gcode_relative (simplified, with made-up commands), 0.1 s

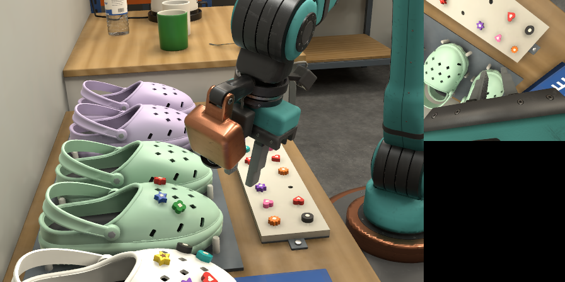R 373 577 93, 19 -10 -98, -87 44 -22, 27. Camera 264 1239 446, 20 -89 -41, -98 -21 -3

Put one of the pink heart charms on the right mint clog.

G91 G1 X-3.9 Y-6.9 Z-3.4 A-0.6 B1.9 C7.9 S27.3
